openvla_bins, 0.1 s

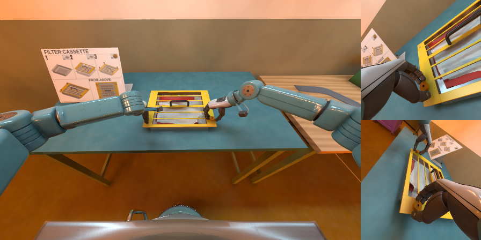R 164 -11 615, 1 65 76, -89 -34 29, 29, tips 15 25 124, 24 68 125, 7 68 125. L -174 -8 613, 1 64 77, 31 73 -61, 30, tips 15 -24 125, 24 -69 125, 6 -69 125. Base. Head 0 50. Camera 521, 0 -64 -77

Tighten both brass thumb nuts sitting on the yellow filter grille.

128 128 128 128 104 101 77 128 128 128 128 128 128 128 128 128 128 128 127 128 103 101 80 128 128 128 128 128 128 128 128 128 128 128 128 128 128
